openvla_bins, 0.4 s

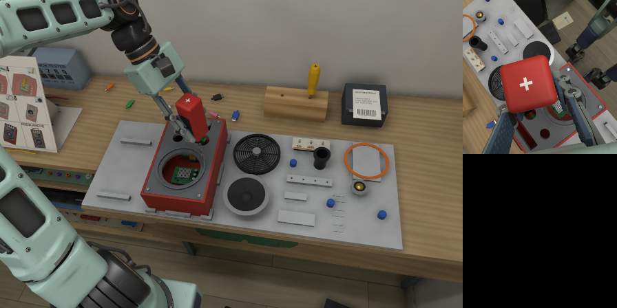R -82 -62 765, 45 70 55, -57 70 -42, 41. Base. Camera 862, -9 -56 -82

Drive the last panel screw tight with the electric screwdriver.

138 85 159 122 97 84 58 128 128 128
